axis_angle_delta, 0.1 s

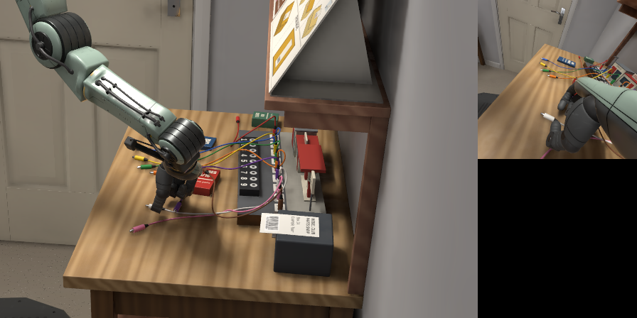R 447 -207 19, -26 10 -96, 37 93 0, 15, tips 22 32 129, 23 80 130, 8 52 90, -13 48 79. Camera 402 -1720 866, 12 89 -44, 99 -11 5

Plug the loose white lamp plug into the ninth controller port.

position: -0.4 0.2 -1.5; rotation: -0.80 -0.07 -0.59 0.5; gripper: 1.2; thumb: 0.0 0.1 0.0; index: 0.1 -0.5 0.0; middle: 0.0 0.0 0.0; ring: 0.0 0.0 0.0
